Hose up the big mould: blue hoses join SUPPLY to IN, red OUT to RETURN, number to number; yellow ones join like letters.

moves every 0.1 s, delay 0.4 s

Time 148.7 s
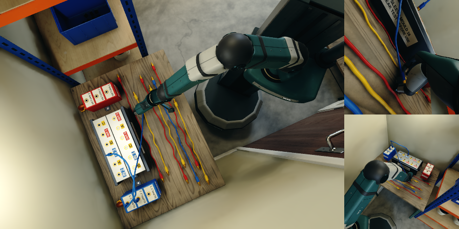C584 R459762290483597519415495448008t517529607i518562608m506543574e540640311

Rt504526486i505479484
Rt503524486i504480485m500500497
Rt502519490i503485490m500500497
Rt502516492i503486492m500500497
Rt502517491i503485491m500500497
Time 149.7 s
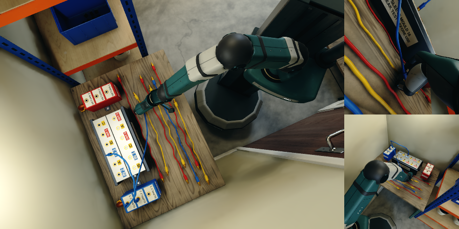C584 R459762290483597519415495448000t518537606i519552607m506544567e540640310

Rt499491502i498513501m500500506
Rt499489502i498514501m500500505
Rt499489503i498512501m500500504
Rt499492501i499504500m500500503
Rt500494500i500499500m500500503
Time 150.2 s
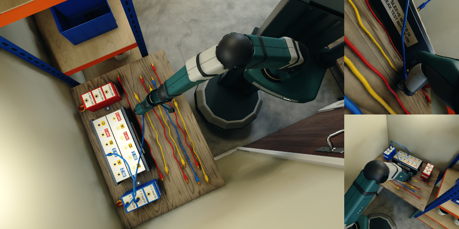C584 R459762290483597519415495448000t518537605i519553607m506544567e540640310

hold
hold
hold
Rt500499501
R500498500t500500501
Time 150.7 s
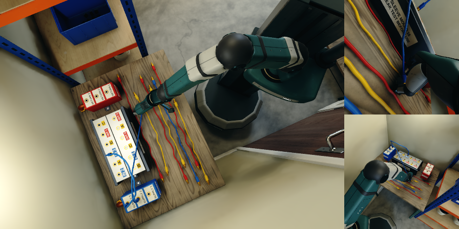C584 R458762290483597519415495448014t517526606i517567608m506543574e540640310

R500494500t501501501
R500487501t500502500
R501480501t500503500
R501478501
R501480501
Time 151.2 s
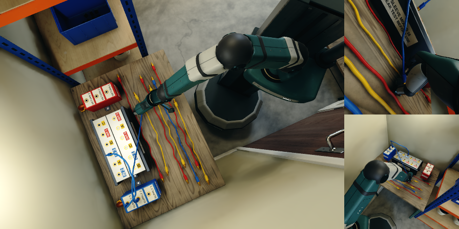C584 R459762290483597519415495448014t517525606i517566608m506543574e540640311

R500483501
R500487501
R500492501
hold
R500499500
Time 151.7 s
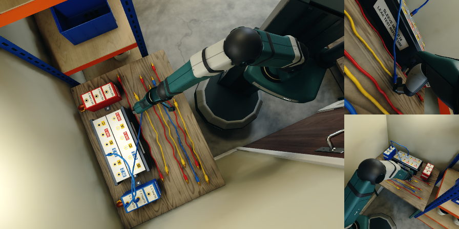C584 R459753290483597519415495448011t517528607i517566608m506543574e544634312

hold
hold
R499505504499502498500
R498511507499504496500
R497517508498505496500
R498519506498505496500
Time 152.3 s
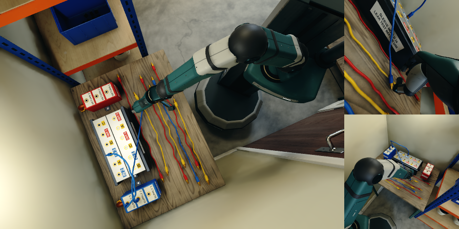C584 R459749290483597519415495448011t517528607i517566608m506543574e546632312

R500518502
R501514499
R502510498
R501507498500499500500
hold
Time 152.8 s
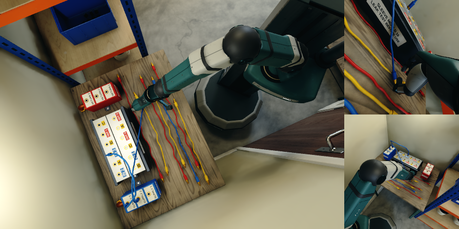C584 R458754293489598518412498453011t517528607i517566608m506543574e543636313

R500501499
hold
hold
Rt500504500i500495500
hold
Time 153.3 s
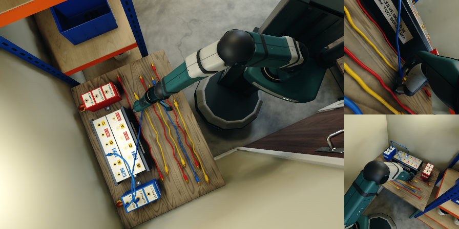C584 R459761292490598517411499454011t517528607i517566608m506543574e540639312

Ri500495500
Rt500503500i500495500
Ri500495500
Rt500498500i500499500
Rt501508495i502492495m500500498
Rt503518488i504483488m500500497
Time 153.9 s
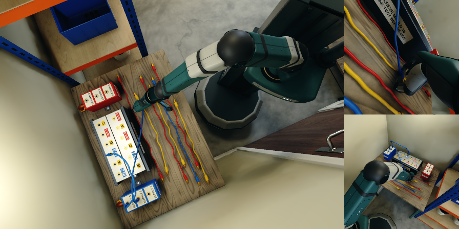C584 R459760292490598517411499454006t517531607i518561608m506543574e540639312

Rt503525483i505478482m500500497
Ri505479484m500500497
Rt503527482i505477483m500500497
Ri505477484m500500497
Rm500500497
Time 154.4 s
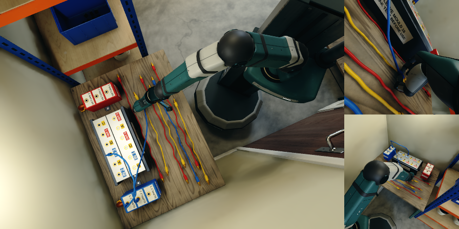C584 R459760292490598517411499454002t518533606i519557607m507543572e540639312

Rt503526480i505477483m500500497
hold
R500494500t503527479m500500497
R500487500
R502474498498501501500
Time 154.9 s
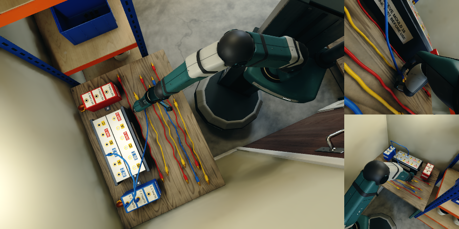C584 R459760292490598517411499454002t518533608i519557608m507543568e540639312

R505463496496503502500m500501498
R509463491492506503500
R513471485488509504500
R516478482486511505500
R516481482484511505500
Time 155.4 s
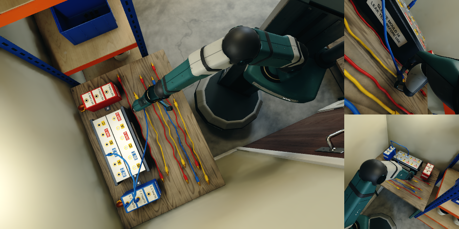C584 R459753292490598516411498455002t518533608i519557608m507544565e543635313

R516482482484510504500
R517483481484509504500
R517483481483509504500
R516483481482508504500
R515484481482507503500
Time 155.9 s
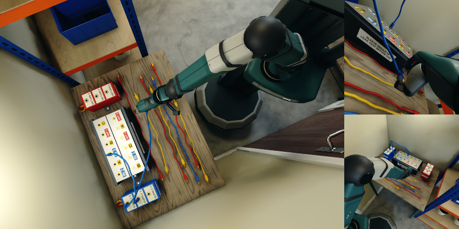C584 R466739283483598495405482474002t518533608i519557608m507545563e554625313

R514485481482507503500
R511486480482506503500
R508489478482505502500
R505492476481505502500
R503494476481504501500
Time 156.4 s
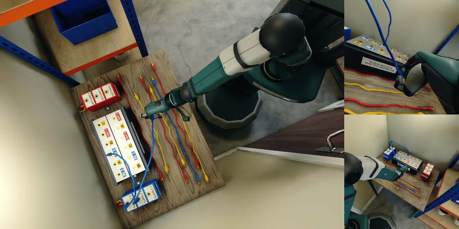C584 R474730273474591468404471496002t518533608i519557608m507545563e561619311

R502495475481504501500
R500496475480503501500
R499497474480503501500
R498497475481502500500
R498497475481501500500
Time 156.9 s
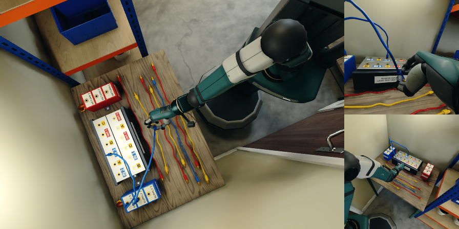C584 R477724260467575443406470515002t518533608i519557608m507545563e562620308

R499497475480501499500
R498497474480500499500
R496497474481500499500
R485498470484499499500
R472500465487499499500
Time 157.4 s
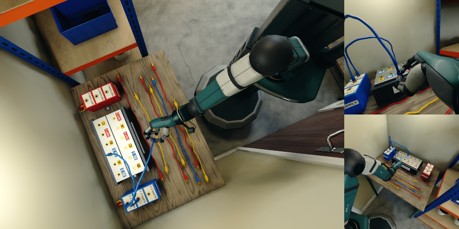C584 R476722247464550422407477528002t518534608i519557608m507545563e558625301

R461503464492499499500
R456504466
R453503469t503527478i505477484
R453503470
R457505473501500500500
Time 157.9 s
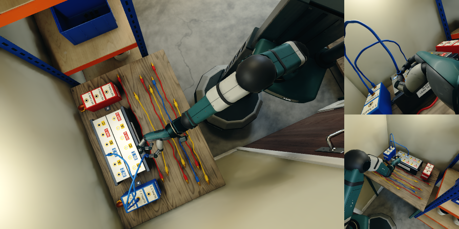C584 R468720230466526410406488533002t518534608i519557608m507545563e552635293

R464507477
R472508484
R480509490
R489507496
hold
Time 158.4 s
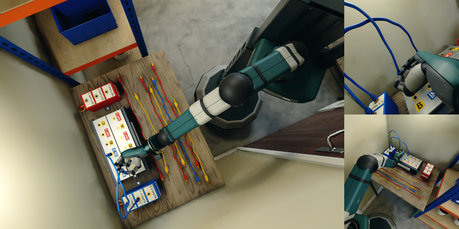C584 R446722213467525409406489532002t518534608i519557608m507545563e543651286

R499500501
hold
hold
hold
R500502502504500498500
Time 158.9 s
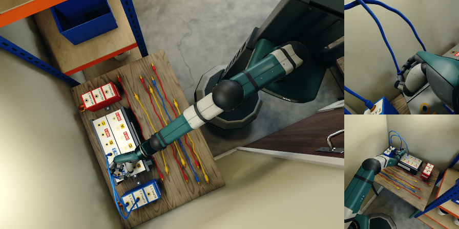C584 R439725209467526409406489532002t518534608i519557608m507545563e540661284

R499504502508500496500
R499504503510499495500
R499504503510499495500
R499504503509499495500
R499504502507499496500
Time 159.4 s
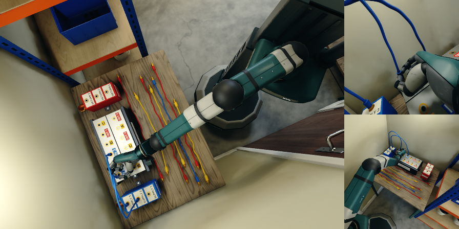C584 R439726209467530410406490531002t518534608i519557608m507545563e540660284

R500504501504500497500
R500504501
R498503499
R496502498
R496502497
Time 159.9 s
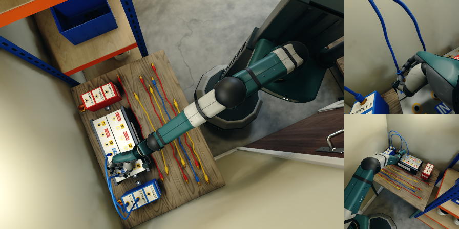C584 R438729210472545416404493528002t518534608i518557608m507545563e541657285

R496502497
R496502497
hold
R500502500
R502502501
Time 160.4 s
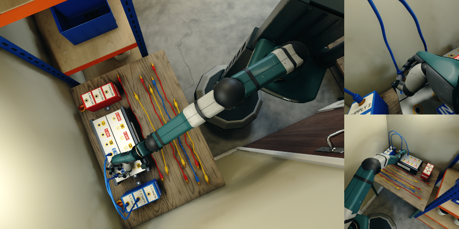C584 R437730210472546416404494528001t519535607i518557609m507545563e540659285

R503504502t501524479i506476482
R503505502
R502506502
hold
hold
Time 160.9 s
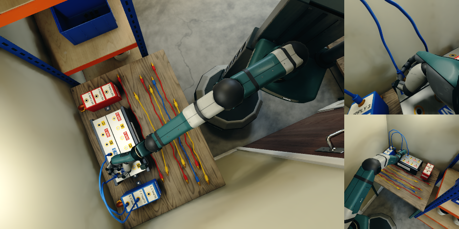C584 R437731209472546416404493528001t519535607i518557609m507545563e540660285

R501505501
Rt500523481
hold
hold
R501502501
R501499501
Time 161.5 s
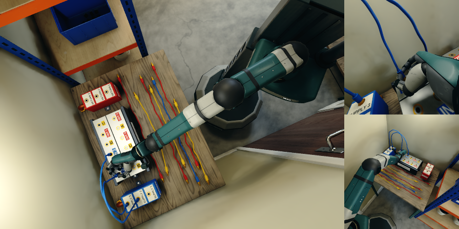C584 R437731210472545416404493528000t520536606i518558608m507545563e540660285

R501495501
R500492500
R500493500
hold
Rt501523482i506475481
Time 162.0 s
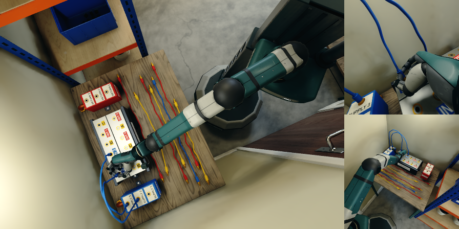C584 R437731210472546416404493528000t520536606i518558608m507545563e540659285

hold
R500500499
R501502498497500502500
R501503496493501503500
R501504496492501503500
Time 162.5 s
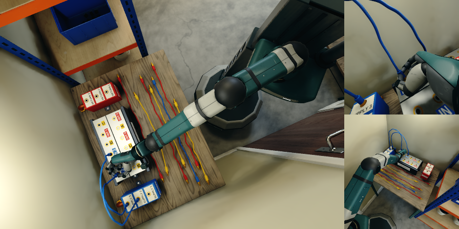C584 R437728210472546416404494528000t518536606i518558609m507545563e540657285

R501503496494501503500
R501504498497500502500
R500505499t506521484
R499503499
R497503498
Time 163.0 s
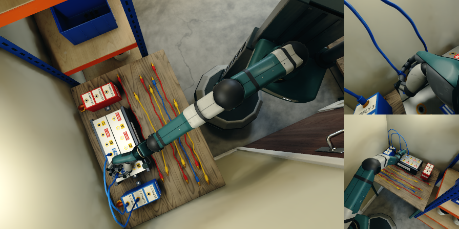C584 R438729209470540413405493530000t515537605i518558609m507545563e540660284

R495504497
R495504497
R496504497
R497504497t506521485i506475480
R499505500
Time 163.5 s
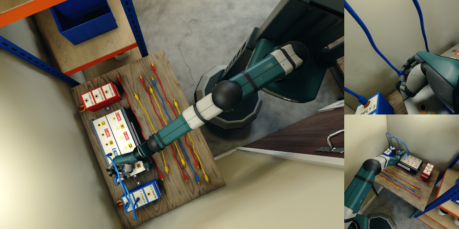C584 R438730208469535412405492530000t514537605i519558609m507545563e539663284

R502505503
R503506504
R504507505500501499500
R504508505
R504508505
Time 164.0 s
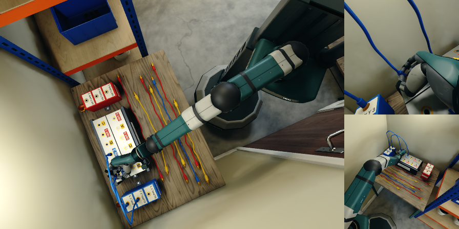C584 R436730207469535412405491530000t515537605i519558609m507545563e539664283

hold
hold
R500508500
hold
hold
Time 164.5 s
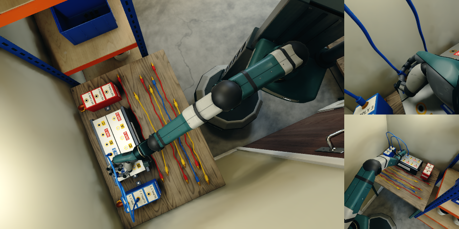C584 R437730209468535412405491531000t515537604i519558609m507545563e539662284

Rt506521487
hold
hold
R501506500
R501503500
